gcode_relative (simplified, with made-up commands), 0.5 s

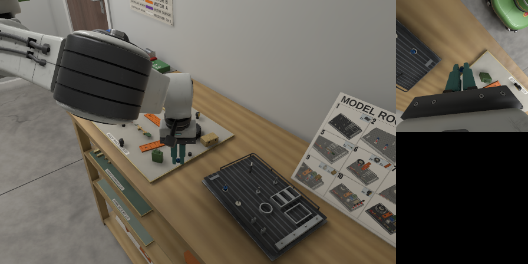R 638 -192 103, 0 0 -100, -77 64 0, 11. Base. Camera 270 -661 649, 55 58 -60, 74 -67 3

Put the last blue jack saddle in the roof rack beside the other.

G91 G1 X50.3 Y-141.9 Z4.9 A0.2 B0.2 C0.5 S0.3
